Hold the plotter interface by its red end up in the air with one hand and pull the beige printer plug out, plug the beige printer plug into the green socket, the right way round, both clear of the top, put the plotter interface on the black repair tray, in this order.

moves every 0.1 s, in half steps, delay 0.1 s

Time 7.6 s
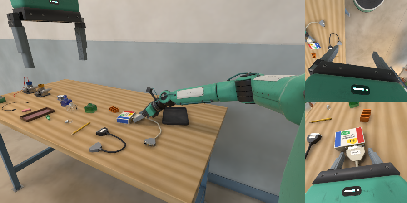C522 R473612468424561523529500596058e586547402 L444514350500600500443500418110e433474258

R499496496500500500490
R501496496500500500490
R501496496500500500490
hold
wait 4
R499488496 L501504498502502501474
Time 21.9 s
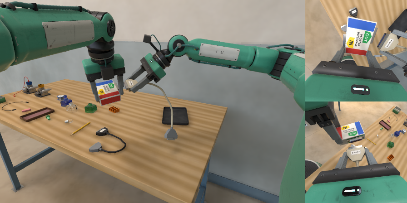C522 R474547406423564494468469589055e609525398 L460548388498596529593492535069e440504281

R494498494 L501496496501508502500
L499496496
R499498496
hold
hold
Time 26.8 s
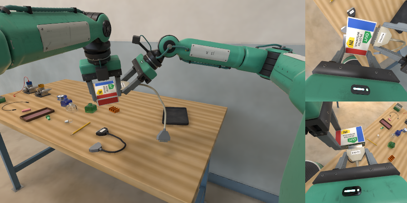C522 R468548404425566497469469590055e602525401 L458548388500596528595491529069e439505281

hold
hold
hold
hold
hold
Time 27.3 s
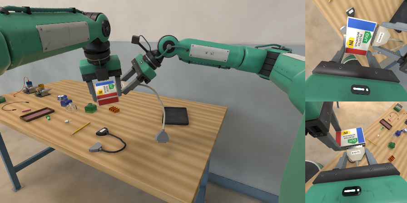C522 R467548404425566497469469590055e601525401 L458548387501596528595491529069e439505281

hold
hold
hold
hold
hold
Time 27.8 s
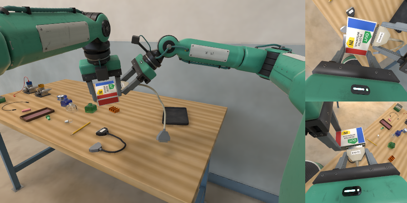C522 R467548404425566497469469590055e601525401 L458548387501596528595491529069e439505281

hold
hold
hold
hold
hold
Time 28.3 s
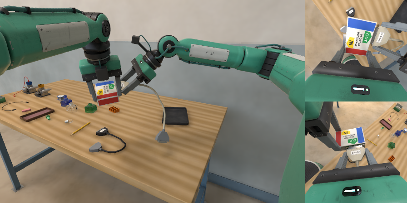C522 R467548404425566497469469590055e601525401 L458548387501596528595491529069e439505281

hold
hold
R491500481 L521494506506506500500
R498498487 L517494505504504501500
R504496493498496501500 L514494502504502501500e510494507
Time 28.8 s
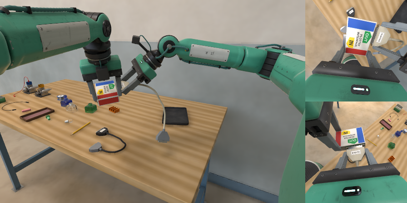C522 R468548404425566496468469590055e602525400 L459548388500596528595491530069e439505281

R505494497 L507494498503500503500
R505494497 L501494496501498504500
R504496499498500499500
hold
hold
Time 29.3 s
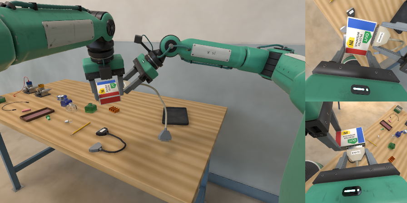C522 R469547405424565495468469590055e603525400 L460548388498596528595493530069e440503281

hold
hold
hold
hold
hold
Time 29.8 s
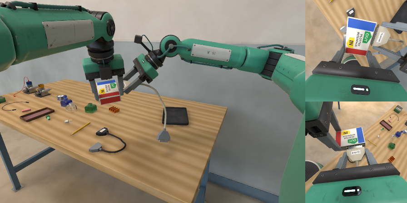C522 R469547405424565495468469590055e603525400 L460548388498596528595493530069e440503281

hold
hold
hold
R501496496 L497498495502500501521
L499496496
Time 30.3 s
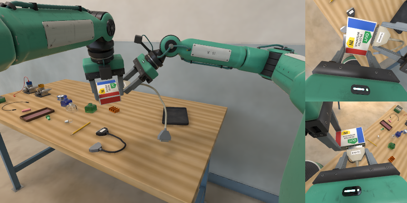C522 R469547405424565495468469590055e603525400 L460548388499596529595492530073e440504281

R499496496 L500488494
L500480492
R501496496 L502464486
R502496499 L503446482
R506496502500502500500 L502432480
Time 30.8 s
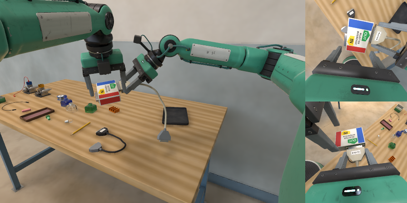C522 R469547405425566495468470590055e603525400 L460540386498596529595493530090e439500279

R512496510500506500500 L501424477e507462492
R521496521498514501500 L501422477e509458490
R532496533496520501500 L502426480e512464493
R543496544496528501500 L502450486
R550496555496534501500 L500474492
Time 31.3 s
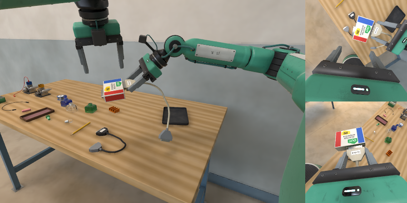C522 R475547413425566505482472594055e609525398 L460522381498596529595492530090e441490276

R551498558495536503500
R548498554495536503500 L499496496
R547498552495536503500
R547498550495536503500
R548500548495536503500
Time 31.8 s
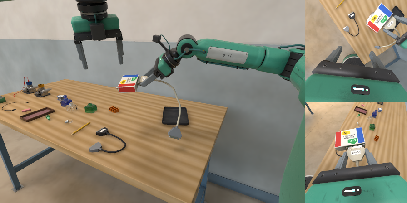C522 R489548429429565528516477596055e619525393 L460521381498596529595492530090e441490276

R545502545495536503500
R543504544495536503500
R541504544495536503500
R540502539497536503500
R539504537496536505500
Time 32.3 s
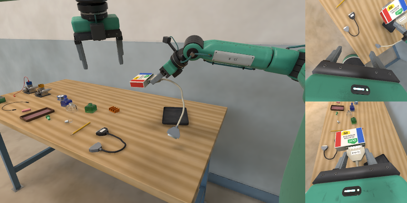C522 R500550442441565547548482586055e623525391 L460521381498596529595492530090e441490276

R537506536496536505500
R537508536496536505500
R536510534498536506500
R534512531498538506500
R532514526498536506500
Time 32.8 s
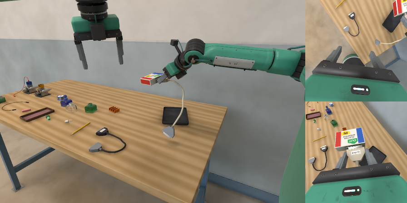C522 R510553452457564564576487564055e624525390 L460521381498596529595493530090e441490276

R530514526499536504500
R530516526499536504500
R528518523498536506500 L501498496
R527522521500536506500
R526524518500536506500
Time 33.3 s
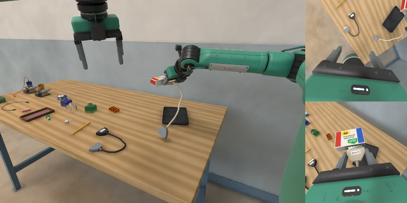C522 R518559460478563574593492535055e620526392 L460521381498596529595493530090e441490276

R524526518500536506500
R524526516501536504500
R523528513501536504500e470502516
R521532513502538507500e468502517
R520536510503538505500e465506519
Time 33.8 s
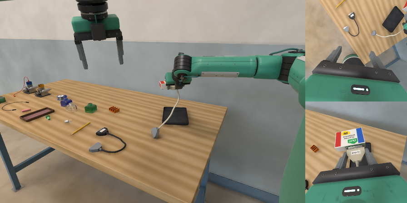C522 R524568465502562578600497500055e614527396 L460521381498596529595492530090e440489276

R519540508503534505500
R516550509503526505500
R518566510501520502500
R512580508
R509588505
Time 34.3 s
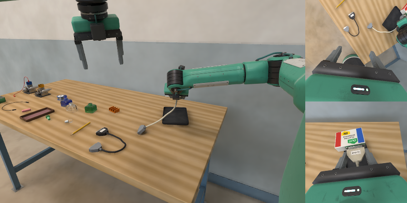C522 R529585469517562577598500478055e607531399 L460521381498596529595493530090e441490276

R506582502502500501500
R504570499
R502552499
R501534498
R499516496
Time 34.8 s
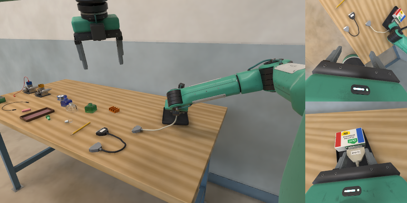C522 R530604469517562577598500478055e604535399 L460521381498596529595493530090e441490276

R501504496
hold
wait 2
R501498498
R501504498502500499500
R501506496
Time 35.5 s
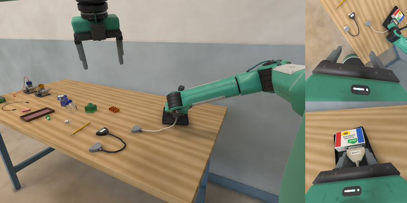C522 R530606469517561577598500478055e603536400 L460521381498596529595493530090e441490276

R501504496504500499500
R501504498
R501506498
R499506496
R499504496502500499500
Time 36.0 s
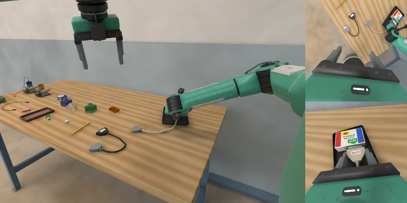C522 R530608469518560578598500478055e602537400 L460521381498596529595493530090e441490276

R501504498
R501504498
R501504498502500501500
R501504498
R501496498
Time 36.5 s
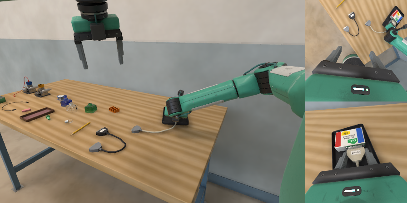C522 R530610469518559579598499478055e601538400 L460521381498596529595492530090e441490276

hold
hold
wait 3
R501496498502500501517
hold
hold
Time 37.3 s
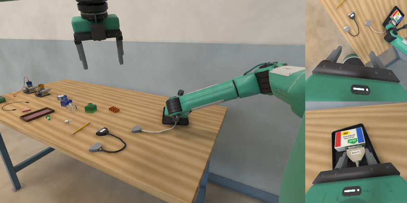C522 R530610470518559578598500478069e602537400 L460521381498596529595492530090e441490276

hold
hold
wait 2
R501488496
R500474494
R497454489
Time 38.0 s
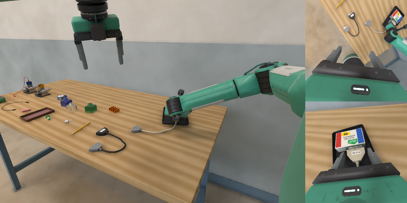C522 R530607469518559579598500478072e602537400 L460521381498596529595492530090e441490276

R497434482
R496418474
R494410465
R492406464
R493408467
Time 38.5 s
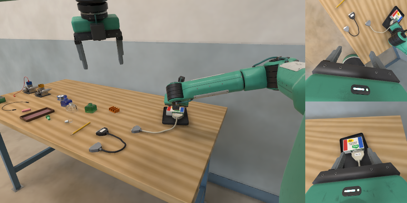C522 R528586462517559579598500478072e608532398 L460521381498596529595492530090e441490276

R496436478
R499466491
R501486498
hold
R501496496
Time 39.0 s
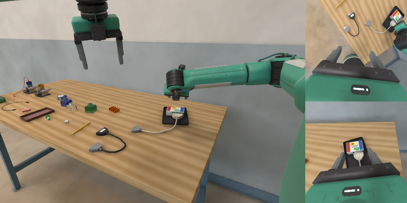C522 R527577460518559579598500478072e609530398 L460521381498596529595493530090e441490276

hold
hold
hold
hold
hold
